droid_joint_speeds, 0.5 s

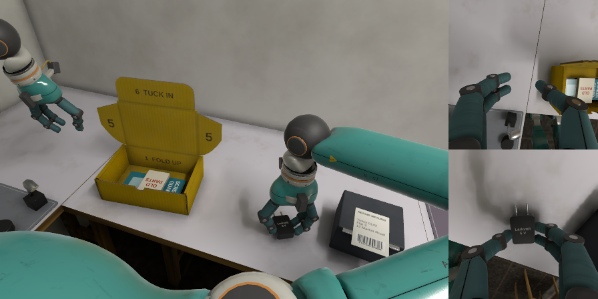R joints 118 98 -80 134 -78 83 -49, 393 -276 34, 0 0 -100, 35 -93 0, 33, tips 0 -25 145, 12 25 147, -12 25 146. L joints 142 96 -92 120 -78 79 -37, 498 270 137, 28 -8 -96, -2 -100 8, 40, tips 0 29 145, 12 -28 147, -12 -28 146. Torso joints 322. Base. Camera -5 -217 537, 77 15 -62, 20 -98 2

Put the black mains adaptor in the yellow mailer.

[0.42, -0.38, 0.03, -0.25, 0.30, 0.26, 0.32, 0.86, 0.000, 0.000, 0.000, 0.000, 0.000, 0.000, 0.000, 0.000, 0.000, 0.00, 0.00, 0.00, 0.00, 0.00, 0.00, 0.00, 0.68, 0.000, 0.000, 0.000, 0.000, 0.000, 0.000, 0.000, 0.000, 0.000, -0.002, 0.000, 0.000, 0.000]
